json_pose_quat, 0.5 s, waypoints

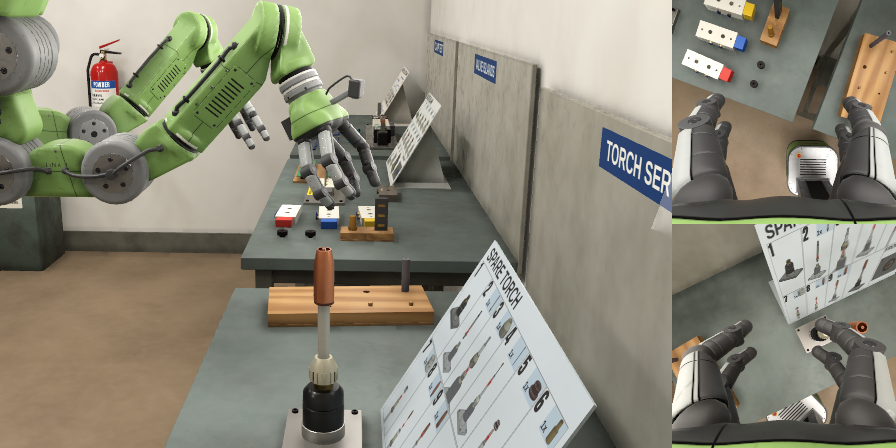R 540 -403 1116, 36 -34 -87, -69 -72 0, 69, tips 18 -43 147, 18 43 147, -18 42 146, -18 -43 147. L 535 274 1095, 46 0 -89, 0 -100 0, 126, tips 18 74 147, 18 -74 147, -18 -74 147, -18 74 147. Base. Camera 177 -1447 1363, 30 92 -26, 95 -31 1
{"right": {"position": [0.540, -0.403, 1.116], "rotation": [0.096, 0.897, -0.360, 0.239], "gripper": 0.069, "thumb": [0.018, -0.043, 0.147], "index": [0.018, 0.043, 0.147], "middle": [-0.018, 0.042, 0.146], "ring": [-0.018, -0.043, 0.147]}, "left": {"position": [0.535, 0.274, 1.095], "rotation": [0.001, -0.972, 0.002, -0.237], "gripper": 0.126, "thumb": [0.018, 0.074, 0.147], "index": [0.018, -0.074, 0.147], "middle": [-0.018, -0.074, 0.147], "ring": [-0.018, 0.074, 0.147]}, "base": [0.000, 0.000, 0.000]}

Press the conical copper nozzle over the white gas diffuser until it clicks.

{"done": true}
